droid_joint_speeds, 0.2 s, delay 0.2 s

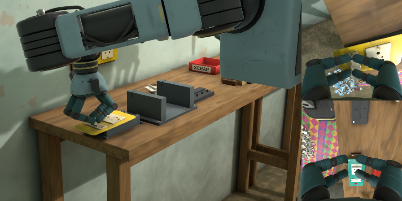R joints 104 91 -104 108 -90 89 -163, 394 -432 144, 0 0 -100, 100 0 0, 14, tips 19 -15 109, 19 15 109, -19 15 109, -19 -15 110. L joints 73 38 -89 97 -99 86 -50, 451 155 30, -10 -1 -99, -32 -95 4, 2, tips 19 9 109, 19 -10 109, -19 -8 109, -19 9 109. Torso joints 673. Base. Camera -313 898 434, 59 -75 -31, -79 -62 0

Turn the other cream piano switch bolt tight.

[0.00, 0.00, 0.00, 0.00, 0.00, 0.00, 0.00, 0.88, 0.000, 0.000, 0.000, 0.000, 0.000, 0.000, 0.000, 0.000, 0.000, 0.000, 0.000, 0.000, 0.00, 0.00, 0.00, 0.00, 0.00, 0.00, 0.00, 0.90, 0.000, 0.000, 0.000, 0.000, 0.000, 0.000, 0.000, 0.000, 0.000, 0.000, 0.000, 0.000, 0.000, 0.000, 0.000, 0.00]
